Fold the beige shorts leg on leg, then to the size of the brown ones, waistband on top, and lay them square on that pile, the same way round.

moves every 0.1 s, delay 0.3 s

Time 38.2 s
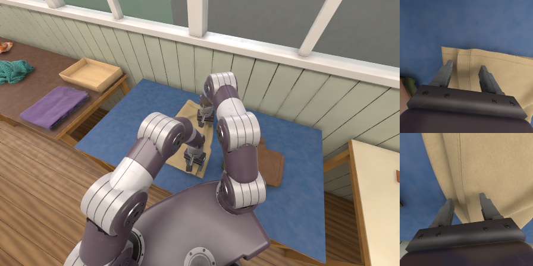C556 R510692392501599510401500512060e518580345 L494693326496599491410500544062e479576298 E475556

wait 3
L500498499
hold
L500499499
hold
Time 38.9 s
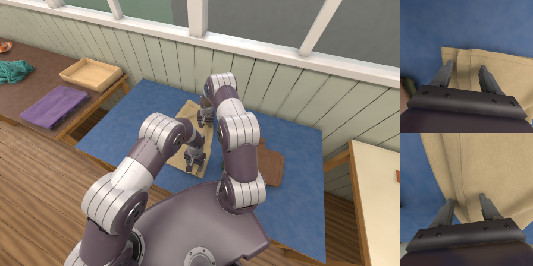C556 R510693392501599510401500512060e518581345 L494693326496600491410500544062e479577298 E475556

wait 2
R498500499 L499500499
R497501499 L499502500
R496501499 L499503500
R497501500 L499502499
R498501500 L499501498
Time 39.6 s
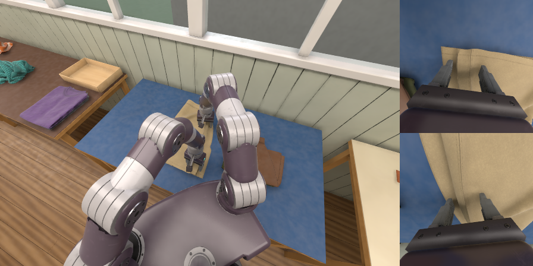C556 R510693392501599510401500512060e518581345 L494693326496600491410500544062e479577298 E475556

L499501498
hold
L499500499
R499500499
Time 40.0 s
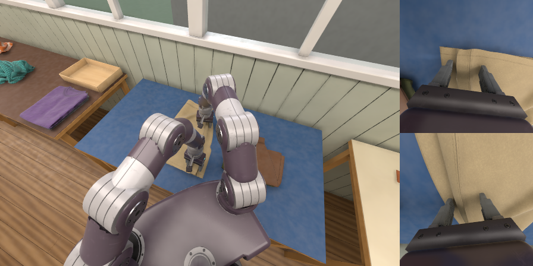C556 R509694393501599510401500512060e517582345 L494694326496600491410500544062e479578299 E475556

L500500499
R500500499 L500500499
hold
L499500499
hold
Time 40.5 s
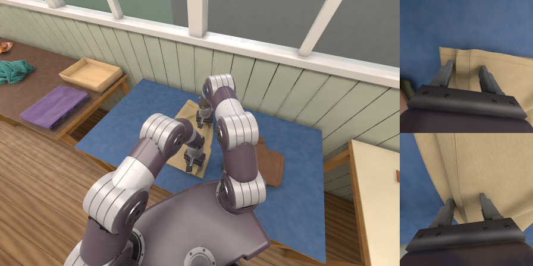C556 R509694393501599510401500512060e517583346 L494695326496600491410500544062e479578299 E475556

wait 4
R499500499 L500500499
hold
hold
R500499499 L499500498
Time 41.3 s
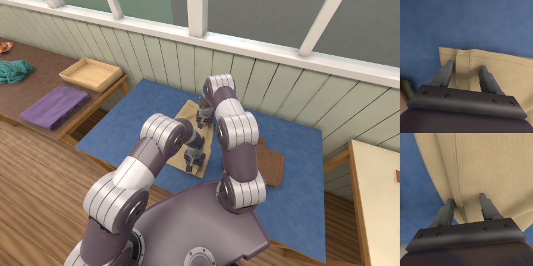C556 R509695393501599510401500512060e517583346 L494695326496600491410500544062e479578299 E475556

R500500499
L500500499
L500500499
hold
R500500499 L499500499
